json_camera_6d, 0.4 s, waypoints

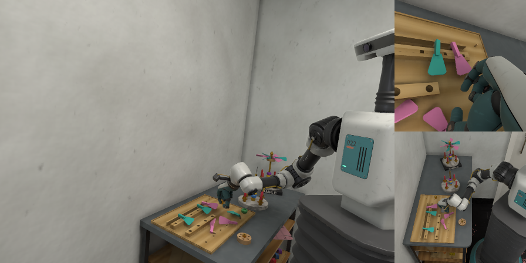R 118 351 1080, -9 99 11, -31 -14 94, 15, tips 17 25 107, 17 67 108, 6 43 74, -10 40 66, -22 39 59. Base. Camera 545, 9 -99 -12
{"arm": {"position": [0.118, 0.351, 1.080], "rotation": [-0.947, -0.053, -0.316, -0.307, -0.135, 0.942], "gripper": 0.015, "thumb": [0.017, 0.025, 0.107], "index": [0.017, 0.067, 0.108], "middle": [0.006, 0.043, 0.074], "ring": [-0.010, 0.040, 0.066], "little": [-0.022, 0.039, 0.059]}, "base": [0.000, 0.000, 0.000]}

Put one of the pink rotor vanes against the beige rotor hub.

{"arm": {"position": [0.086, 0.341, 1.131], "rotation": [-0.996, -0.088, -0.015, -0.005, -0.115, 0.993], "gripper": 0.011, "thumb": [0.017, 0.026, 0.106], "index": [0.018, 0.065, 0.107], "middle": [0.006, 0.043, 0.073], "ring": [-0.010, 0.040, 0.066], "little": [-0.021, 0.039, 0.059]}, "base": [0.000, 0.000, 0.001]}
